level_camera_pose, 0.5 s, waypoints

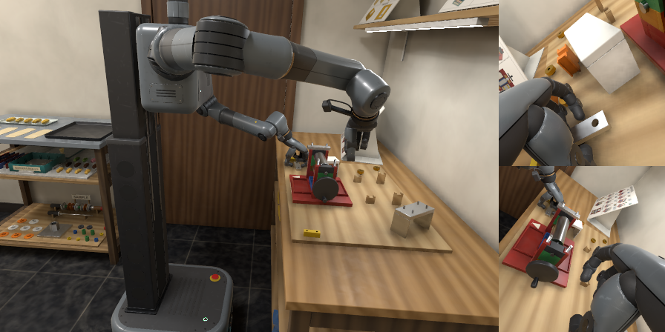R 288 296 840, 1 100 1, 32 -1 95, 28, tips 18 16 108, 27 77 109, 6 44 75, -13 40 66. L 228 518 1315, 0 100 0, -99 0 -14, 19, tips 18 -21 108, 26 -70 109, 6 -44 75, -13 -40 66. Base. Camera 1283, 2 37 93, 100 -4 0
R572574460501600501532499595028t500500500i500500500m500500500r500500500 L557629579500600500401500486019t500500500i500500500m500500500r500500500 B500500500

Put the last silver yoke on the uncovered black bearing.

R572574460501600501531499595028t500501500i500499501 L557631579500600500401500486009t500494500i500509500 B499500500
